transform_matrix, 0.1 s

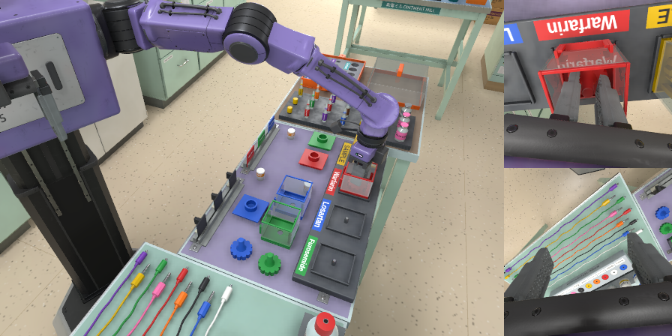R 356 -47 409, 0 0 -100, 0 100 0, 94. L 516 605 60, 0 0 -100, -16 99 0, 22. Base. Camera 840 -46 704, -56 48 -68, 65 76 0
right matrix: -1.000 0.001 0.000 0.356 0.001 1.000 0.000 -0.047 0.000 0.000 -1.000 0.409; gripper: 0.094
left matrix: -0.986 -0.164 -0.004 0.516 -0.164 0.986 -0.001 0.605 0.005 -0.001 -1.000 0.060; gripper: 0.022
base: 0.000 0.000 0.000

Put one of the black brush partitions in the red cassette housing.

right matrix: -1.000 0.001 0.000 0.355 0.001 1.000 0.000 -0.047 0.000 0.000 -1.000 0.410
left matrix: -0.986 -0.164 -0.005 0.515 -0.164 0.986 -0.001 0.605 0.005 0.000 -1.000 0.071; gripper: 0.027
